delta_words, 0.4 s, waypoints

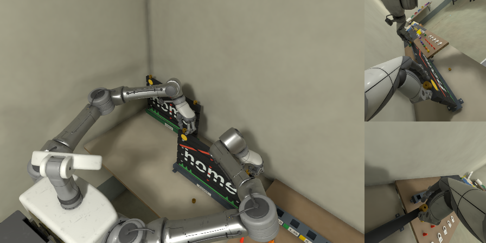R 336 939 707, 0 100 -1, 99 0 -10, 26, tips 15 29 134, 25 71 135, 6 72 135, -11 43 69. L 52 940 960, -2 100 1, -73 -2 68, 27, tips 15 -29 134, 26 -72 136, 6 -72 135, -11 -43 71. Base. Camera 1270, 3 68 74, 100 -4 0

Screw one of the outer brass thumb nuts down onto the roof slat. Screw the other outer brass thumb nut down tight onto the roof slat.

R left 1 near 1 tipaway 1 ccw 47 close 1t500500500i500499500m500500500r500501502 L up 1 near 2 ccw 48 tipright 1 close 1t500500500i500500500r500500500 B500500500
